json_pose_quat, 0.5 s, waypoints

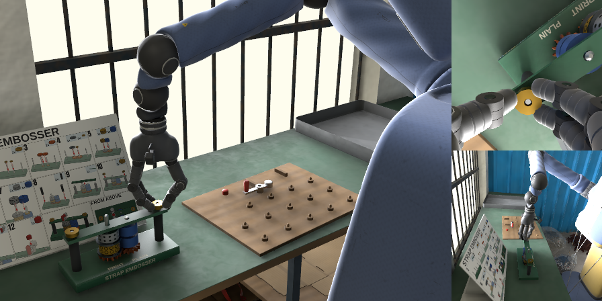R 691 118 951, -1 0 -100, 71 71 0, 15, tips 0 -22 176, 15 14 177, -15 18 178. Camera -291 751 1581, 70 -60 -40, -65 -76 0
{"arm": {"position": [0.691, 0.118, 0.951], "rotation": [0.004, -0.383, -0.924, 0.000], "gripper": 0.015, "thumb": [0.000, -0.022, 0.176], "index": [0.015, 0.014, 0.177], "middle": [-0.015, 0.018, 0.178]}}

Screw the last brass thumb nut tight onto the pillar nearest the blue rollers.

{"arm": {"position": [0.693, 0.104, 0.969], "rotation": [0.005, -0.358, -0.934, 0.000], "gripper": 0.020, "thumb": [0.000, -0.025, 0.176], "index": [0.015, 0.017, 0.177], "middle": [-0.015, 0.022, 0.178]}}
